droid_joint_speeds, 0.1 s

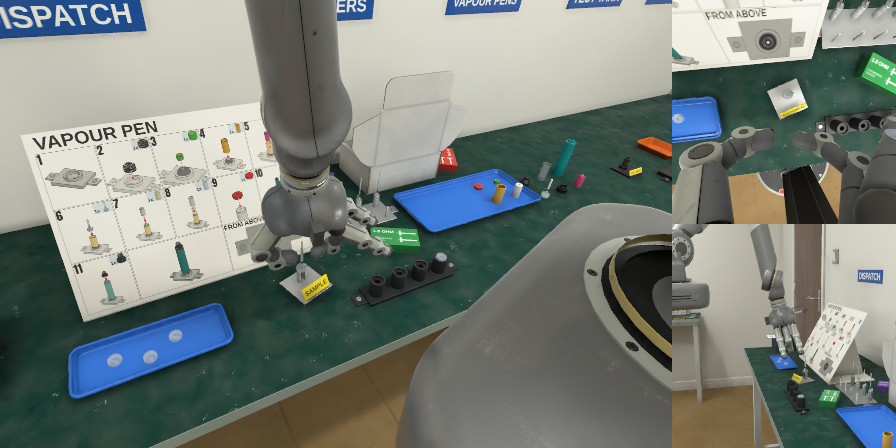R joints -23 42 -24 134 122 7 -5, 473 -45 918, 19 -16 -97, -41 -91 8, 19, tips 0 -22 158, 30 125 157, 0 20 160, -30 125 157. Torso joints 907. Camera 111 259 1354, 55 -56 -61, -68 -73 6

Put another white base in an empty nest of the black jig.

[0.82, -0.12, 1.33, -0.37, 0.47, -1.04, -0.12, 0.88, 0.000, 0.000, 0.000, 0.000, 0.000, 0.000, 0.000, 0.000, 0.000, 0.000, 0.000, 0.000, -0.007]
